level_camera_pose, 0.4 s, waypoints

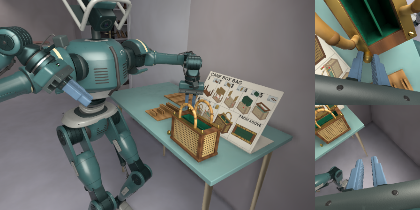R -186 203 497, 70 71 7, 12 -1 -99, 17. L 163 384 876, 0 100 0, -97 0 22, 18. Base. Camera 1321, 1 40 92, 100 -2 0
R453551374570571507512499401017 L541596469500600500403500522018 B500500500

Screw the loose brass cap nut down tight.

L541596469500600500410500543000
